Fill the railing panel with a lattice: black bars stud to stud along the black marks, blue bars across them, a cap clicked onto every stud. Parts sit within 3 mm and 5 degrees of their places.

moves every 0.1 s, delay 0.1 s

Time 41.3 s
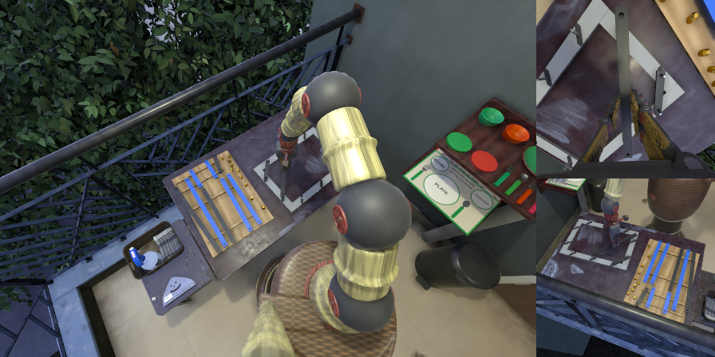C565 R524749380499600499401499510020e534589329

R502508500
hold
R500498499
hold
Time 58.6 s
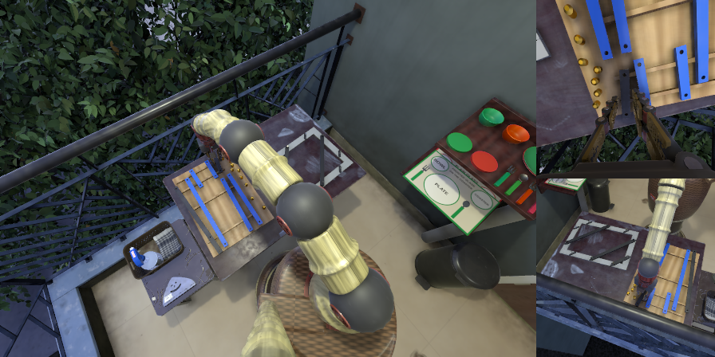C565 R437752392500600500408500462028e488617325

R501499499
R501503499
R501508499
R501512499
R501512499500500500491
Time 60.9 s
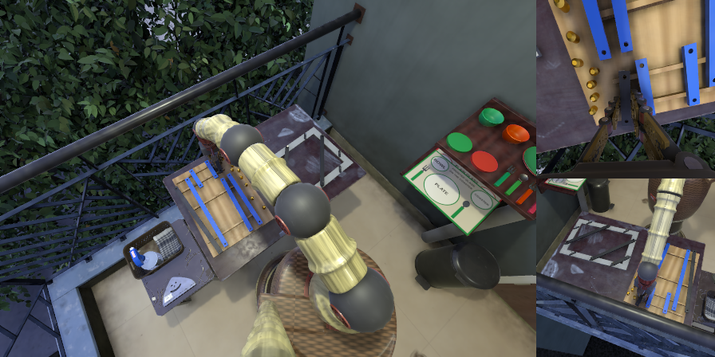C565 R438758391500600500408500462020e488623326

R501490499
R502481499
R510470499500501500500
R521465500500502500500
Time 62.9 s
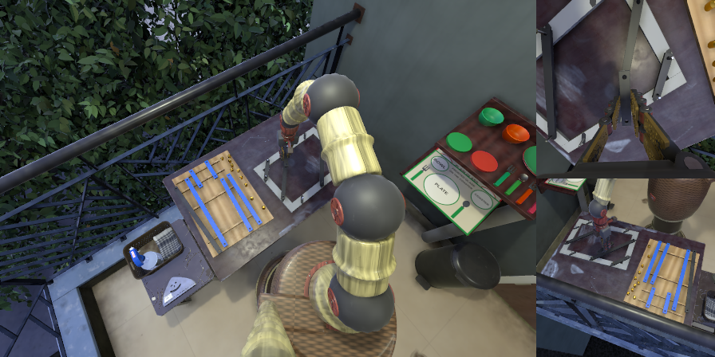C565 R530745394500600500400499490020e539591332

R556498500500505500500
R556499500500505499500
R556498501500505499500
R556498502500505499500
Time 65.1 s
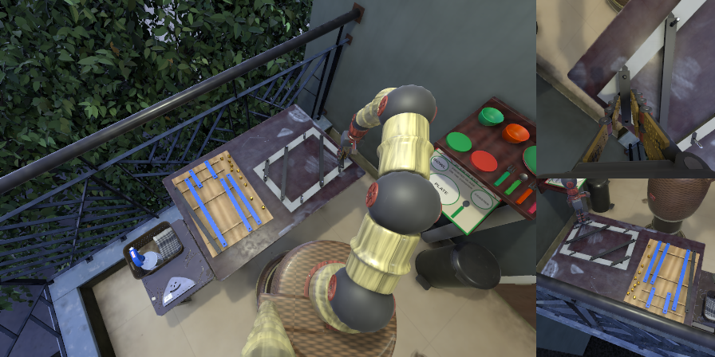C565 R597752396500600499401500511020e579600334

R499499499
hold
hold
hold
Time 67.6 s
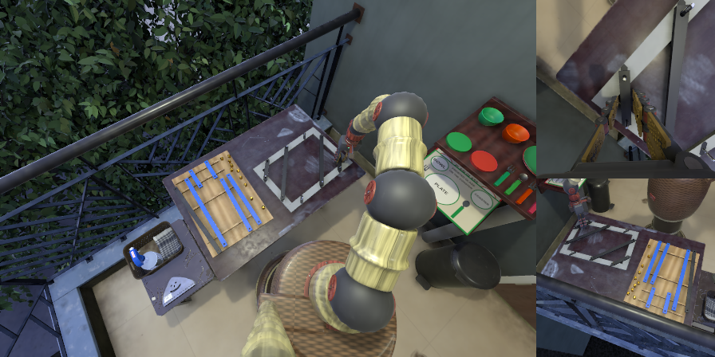C565 R597761396500600500401500511029e579607336

R499482499
R495469498
R487462494500499500500
R472469488500496500500
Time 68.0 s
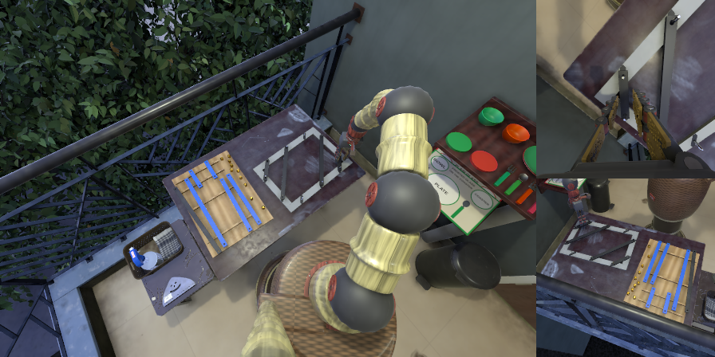C565 R595750395500600500401500510029e577597332

R457483482499494500500
R449494480499494500500
R448497480500494500500
R449498479500494500500
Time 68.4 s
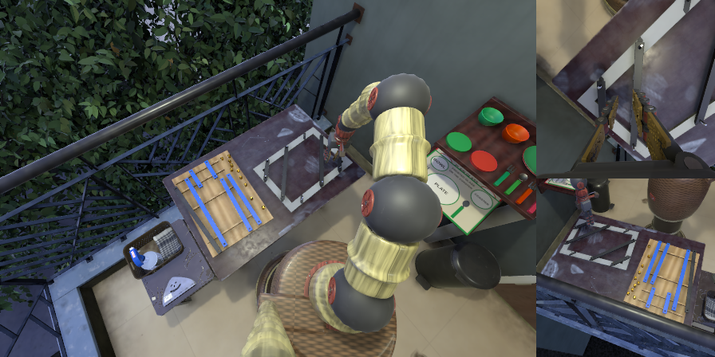C565 R575746388500600500400500501029e565589330

R450498478500494501500
R450499479500494501500
R449499479499493501500
R449499479499493501500
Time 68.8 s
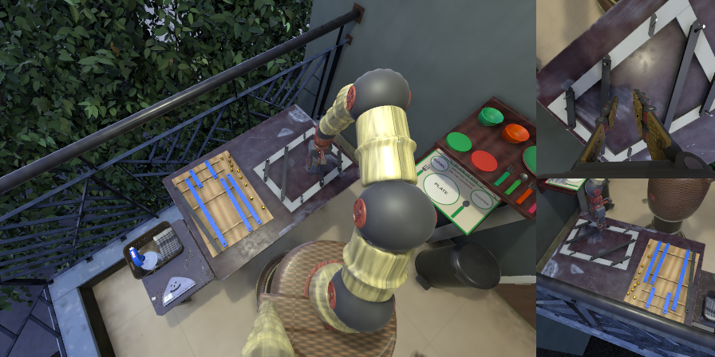C565 R553746379500600500400500492029e552585327

R450499478500494501500
R450498479500494501500
R450498479500494501500
R450498479500494501500
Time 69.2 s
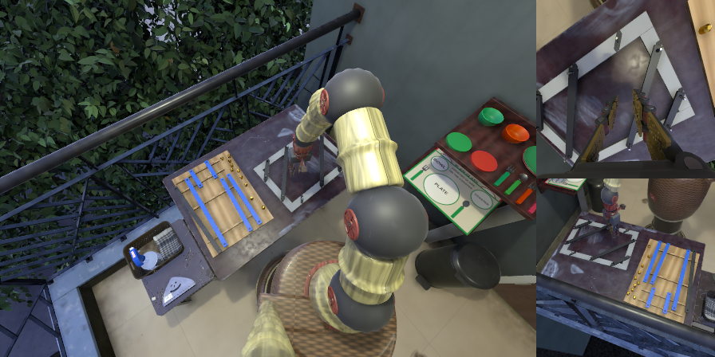C565 R531746370501600500402501482029e538582324

R450499479500494501500
R450498479499494501500
R449498479499493501500
R449498480500493501500
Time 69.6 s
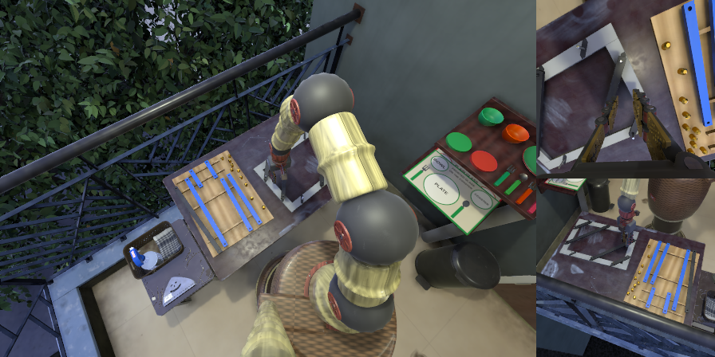C565 R509746361501600500404501473029e524581319

R450499479500494501500
R450498479500494501500
R449498480500494501500
R449498480500494501500
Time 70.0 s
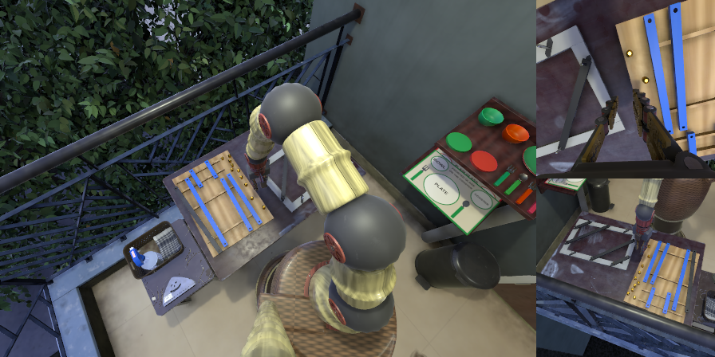C565 R487746353501600500407501464029e510582313

R449498479499494501500
R449498479499494501500
R449498479500494501500
R450498479500494501500
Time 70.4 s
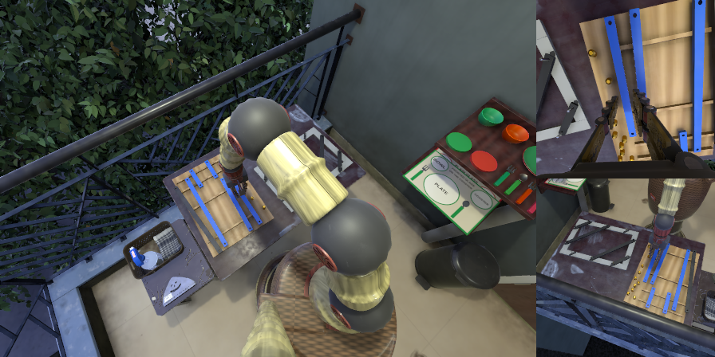C565 R465746344501600500410501456029e496583306

R450498480500494501500
R449498480499493501500
R449498479499493501500
R449498479500494501500
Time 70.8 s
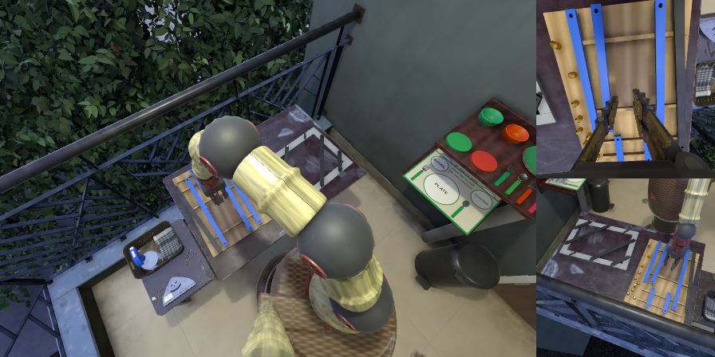C565 R443746335501600500415501447029e485587299

R450498479500494501500
R451499480500494501500
R454500481500494501500
R464506484500495501500
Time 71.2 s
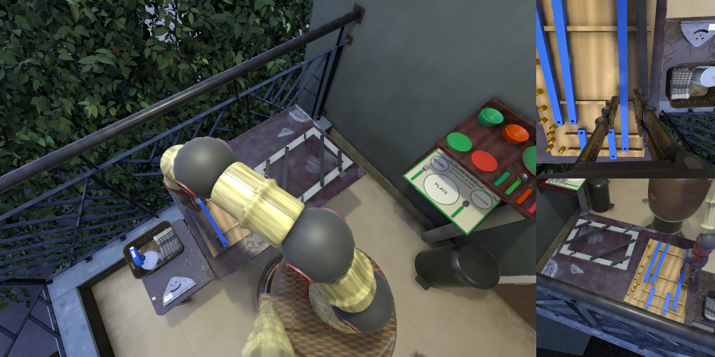C565 R422746327501600500420501439029e474592292

R476510489
R489512495499499501500
R497510499
R501505500
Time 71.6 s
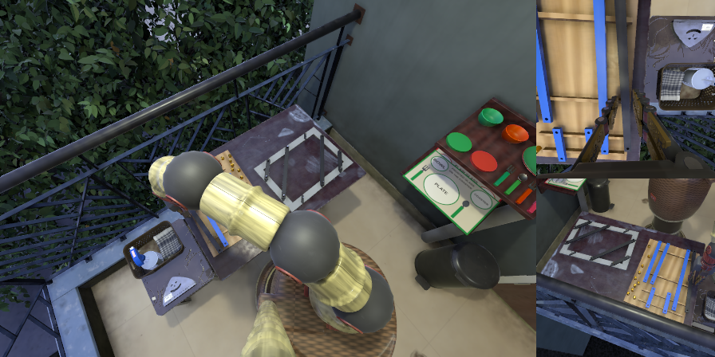C565 R415751325501600500422501437029e470598291

hold
hold
hold
hold
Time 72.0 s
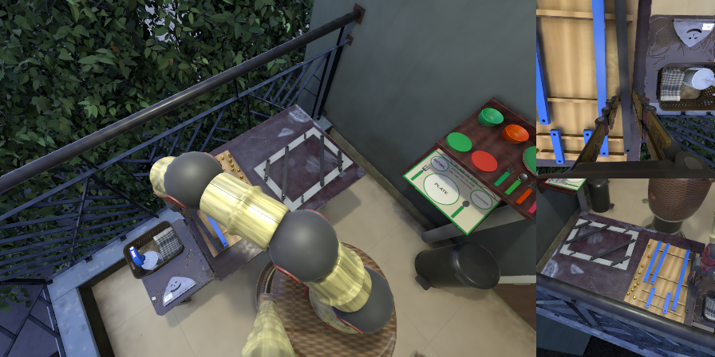C565 R415752324501600499422500437029e470599291

hold
hold
R502499499
Re495501502
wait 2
R501502499
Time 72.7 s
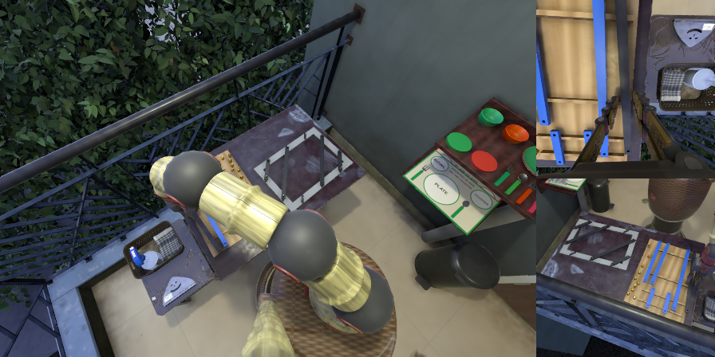C565 R416752324501600500422500437029e470598292

R501507499
R501512499
R501513500501500501491
R502509499
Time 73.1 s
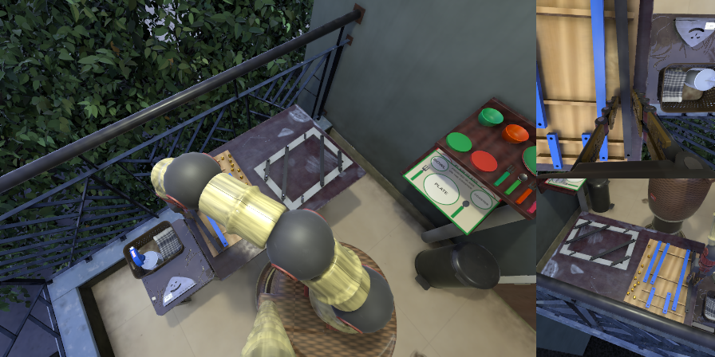C565 R416757324500600500422500437029e468602292

R501502499500500500500
hold
R501499499
hold
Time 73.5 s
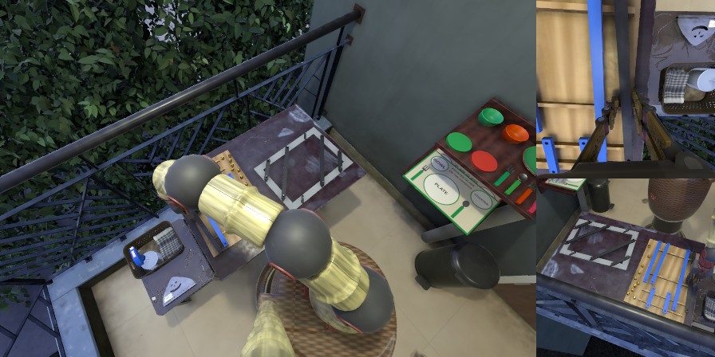C565 R416759324500600500422500437023e468603292

R501499499500500500493
hold
R501499499500500500492
hold
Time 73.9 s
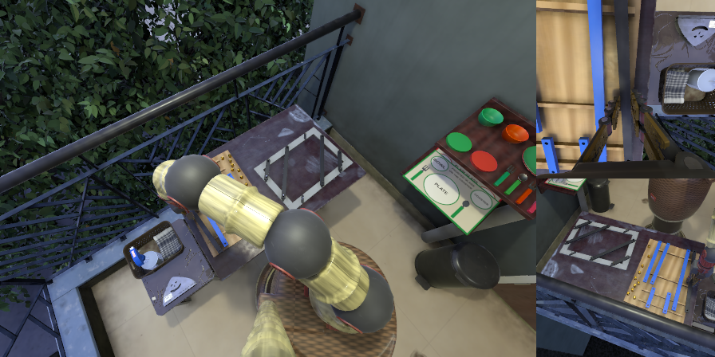C565 R416759324500600500422500437021e468603292

hold
hold
hold
hold
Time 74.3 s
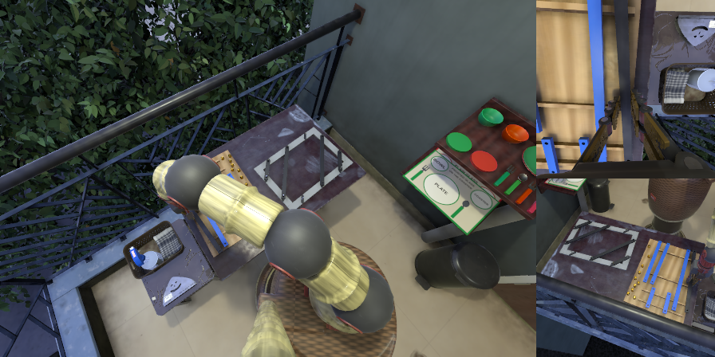C565 R416759324500600500422500437020e468603293

R501492499
R502484500
R507470503500501501500
R516462508500503500500
R530468515500505500500
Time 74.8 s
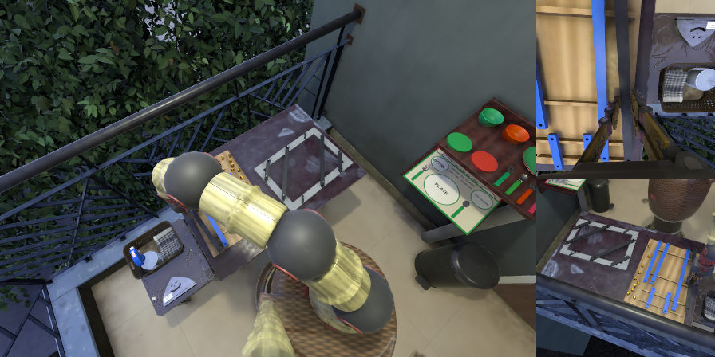C565 R419751325499600500421500438020e473594292

R541482522499507499500
R547494525499508499500
R548497526500508499500
R548497525500507499500
